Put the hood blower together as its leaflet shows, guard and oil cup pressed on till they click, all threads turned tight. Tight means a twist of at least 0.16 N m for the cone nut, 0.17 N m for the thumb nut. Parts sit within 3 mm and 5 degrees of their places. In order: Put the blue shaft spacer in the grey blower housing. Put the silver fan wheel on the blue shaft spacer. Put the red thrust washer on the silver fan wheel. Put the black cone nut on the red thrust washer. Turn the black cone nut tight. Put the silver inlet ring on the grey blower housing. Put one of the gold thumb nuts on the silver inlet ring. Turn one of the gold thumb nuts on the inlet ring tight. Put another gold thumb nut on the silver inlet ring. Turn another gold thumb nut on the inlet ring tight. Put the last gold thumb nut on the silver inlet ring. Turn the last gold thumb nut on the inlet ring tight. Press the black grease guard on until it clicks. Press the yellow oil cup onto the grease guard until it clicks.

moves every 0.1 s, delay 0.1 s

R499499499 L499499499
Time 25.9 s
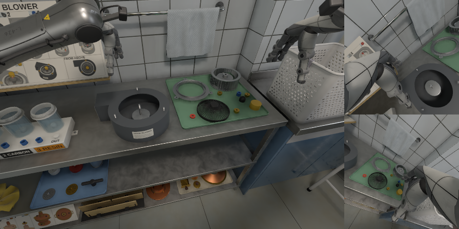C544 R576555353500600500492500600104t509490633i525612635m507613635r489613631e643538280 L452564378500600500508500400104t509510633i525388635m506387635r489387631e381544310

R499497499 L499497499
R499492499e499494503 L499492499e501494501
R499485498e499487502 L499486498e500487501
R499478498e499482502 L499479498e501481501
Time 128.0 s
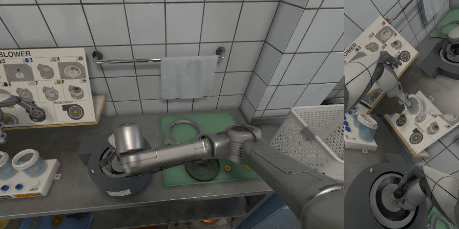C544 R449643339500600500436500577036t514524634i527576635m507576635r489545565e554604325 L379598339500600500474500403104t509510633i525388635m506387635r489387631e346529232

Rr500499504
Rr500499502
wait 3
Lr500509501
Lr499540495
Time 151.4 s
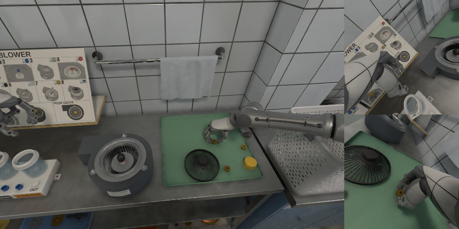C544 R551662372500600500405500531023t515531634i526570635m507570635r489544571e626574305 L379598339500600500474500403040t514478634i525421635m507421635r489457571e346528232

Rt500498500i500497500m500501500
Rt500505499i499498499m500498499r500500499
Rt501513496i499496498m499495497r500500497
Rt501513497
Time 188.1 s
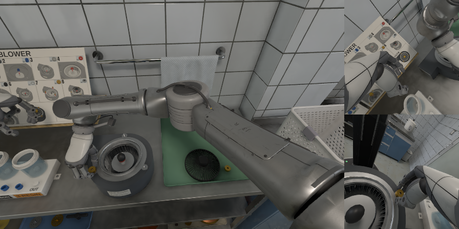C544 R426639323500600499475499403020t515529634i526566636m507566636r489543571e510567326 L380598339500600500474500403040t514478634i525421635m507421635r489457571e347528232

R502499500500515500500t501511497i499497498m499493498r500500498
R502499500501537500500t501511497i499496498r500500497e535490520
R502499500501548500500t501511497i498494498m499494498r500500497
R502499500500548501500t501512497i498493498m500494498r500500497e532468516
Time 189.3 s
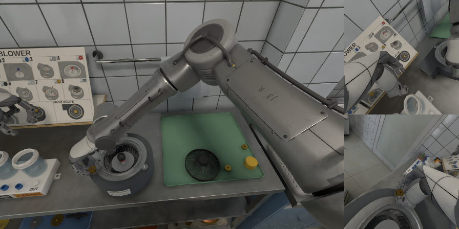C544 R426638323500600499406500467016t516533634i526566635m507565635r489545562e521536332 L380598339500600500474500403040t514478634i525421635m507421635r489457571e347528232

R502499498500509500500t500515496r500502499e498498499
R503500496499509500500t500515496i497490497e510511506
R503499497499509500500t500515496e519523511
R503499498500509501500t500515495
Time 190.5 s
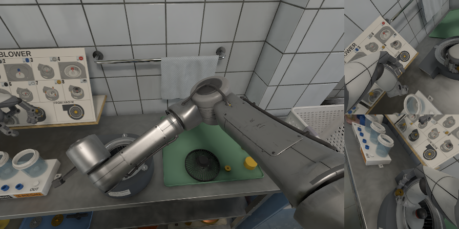C544 R427639323500600498435501576016t516534634i526567636m507566636r489547560e525570332 L380598339500600500474500403040t514478634i525421635m507421635r489457571e347528232

Rt499514496e498534489
R502499499501501500500t499514496e502535489
Rt499511497i498492498m500493497e502532489
Rt500504499i499497499m500497499
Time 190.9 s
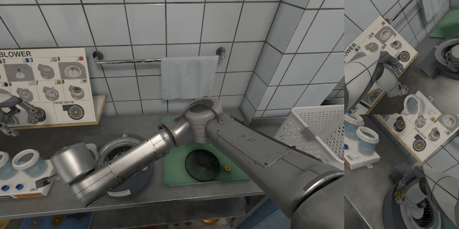C544 R427639323499600499461501592016t516533634i526567636m507565635r489547560e523583327 L380598339500600500474500403040t514478634i525421635m507421635r489457571e347528232

R502499499t500499500i500501500m500501500
R502499499500499499500e499496501
R502498499500496499500i500501500m500501500e501494503
R502498499500481500500t500499500m500501500e514491509
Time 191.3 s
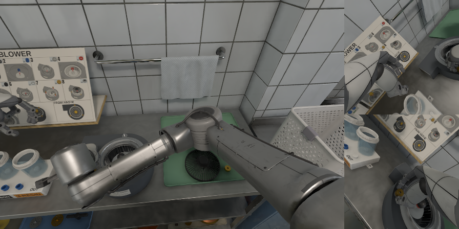C544 R427639323500600500460500592019t516532634i526568636m507567636r489547560e523587326 L380598339500600500474500403040t514478634i525421635m507421635r489457571e347528232

R501498499500463500500t500497500i500502500m500502500
R502497500500454501500t499494500i499506499m500507499r500499503e531477518
R502497499499452501500t499496500i499506499m500508499r500499505
R501498499499451501500t500499500i500503500m500505500r500499506
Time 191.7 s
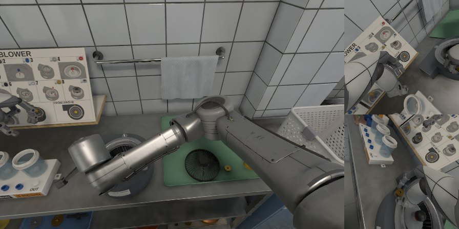C544 R427639323501600500429501571023t515530634i526570636m507569636r489547560e532580332 L380598339500600500474500403040t514478634i525421635m507421635r489457571e347528232

R500498500499452501500m500501500r500499506e509465510
R500498500499457501500i500499500m500499500r500498505
R501498500499463501500r500498504e487458503
R501498501499466501500t500501500i500497500m500499500
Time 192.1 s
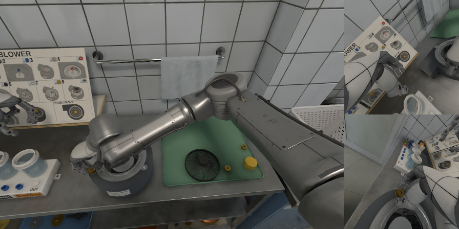C544 R426639323501600500400501506031t515528634i526575636m507575635r489545568e536565336 L380598339500600500474500403040t514478634i525421635m507421635r489457571e347528232

R501499501499468501500t500503500i500495500m500495500e484490497
R500499500500468500500i500495500e489526494
R501500499499469500500t500502501i500494500m500495500
R502499498498481500500t499497500i500495500m500495500
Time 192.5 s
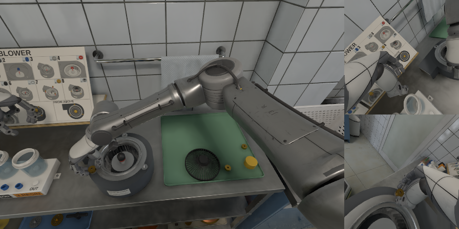C544 R426639324500600501413501451022t516532634i526570635m507571635r489543571e531560336 L380598339500600500474500403040t514478634i525421635m507421635r489457571e347528232

R501500497499493500500i500499499m500495500
R501500498500498500500t500501500i499498499m500500499
Rt501509498i499496499m500499499r500500499
Rt502516496i499492498m500496498r500500497
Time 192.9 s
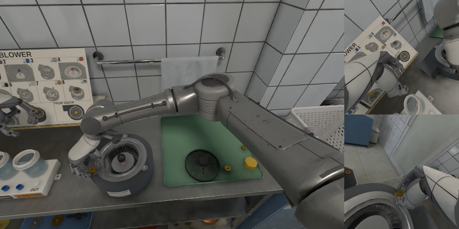C544 R426639323500600500423500437020t515531634i526567635m507567635r489543571e528566334 L380599339500600500474500403040t514478634i525421635m507421635r489457571e347528232

Rt502518495i499491498m500493498
R501499499500503500500t502520493i498489496m500491496r500500497
R501499499501516500500t503526490i497486495m499488495r500500497e503483504
R501499500501528500500t503528490i497486495r500500497e506468506
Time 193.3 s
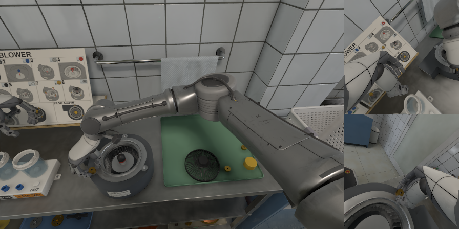C544 R426640323500600499421500438016t516534634i526566635m507567635r489543568e528566334 L380599339500600500474500403040t514478634i525421635m507421635r489457571e347528232

R502499500500532500500t503528489i498486495m499488495r500500497e509478505
R502500500500534500500t503528489i498485495r500501497e514507503
R502500499500536500500t503527489r500501497
R502500499500538501500t502527490
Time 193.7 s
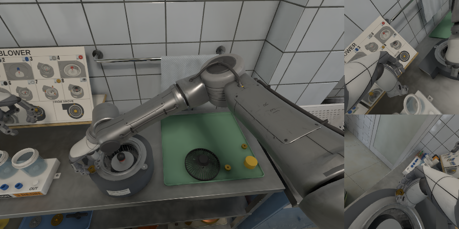C544 R426638324501600500404501472015t516535634i526566635m506567635r489544564e533557337 L380597339500600500474500403040t514478634i525421635m507421635r489457571e347527232

R502500499501544501500t502527489r500501498
R501500499501547501500t502527489i496485494
R501499500501532501500t502527489m500486494r500501499
R502499502501513500500t502526490i496487495m500484493r500502499
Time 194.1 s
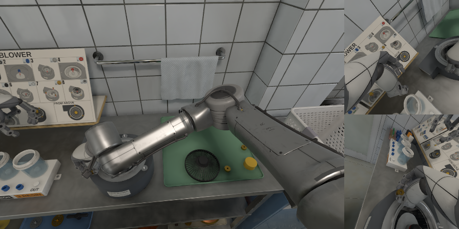C544 R426640323500600499408501540015t516536633i527564635m506569635r489545561e536577334 L380599339500600500474500403040t514478634i525421635m507421635r489457571e347528232

Rt502523491i497490496m500485493
Rt502526490i496488496m500484493
Rt501520493i497491497m500488495
Rt500507498i499496499m500496499
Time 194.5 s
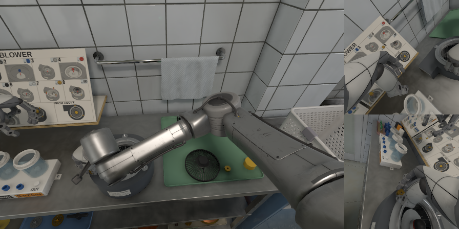C544 R426640323499600499413500550015t516536633i526565635m506569635r489547560e536580333 L380599339500600500474500403040t514478634i525421635m507421635r489457571e347528232

Rt500499500i500499499m499500500
Ri500500499m500501500
Rm500501500
Rt500500499i500499500m500502500
Rt500498500i500501500m500503500
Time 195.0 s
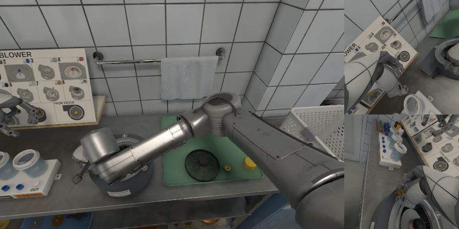C544 R427640323500600499413500550019t516533634i527567635m506570635r489547560e536580333 L380599339500600500474500403040t514478634i525421635m507421635r489457571e347528232

Rt499494500i499506500m500505500r500498503
R501500500500499500500t499494501i499507500m501503500r500499505
Rt499496501i498506500m501500500r500499506
Ri499502500r500499506
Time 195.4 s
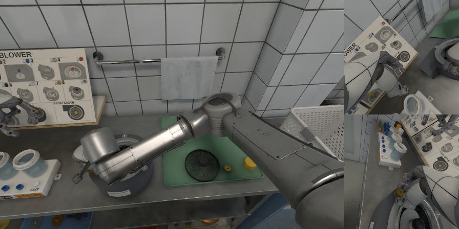C544 R427640323500600499413500550029t515529634i527572635m506575635r489546563e536580333 L380599339500600500474500403040t514478634i525421635m507421635r489457571e347528232

Ri499499500r500499505
R501498500r500498504
Ri500499500r500499503
R501499500
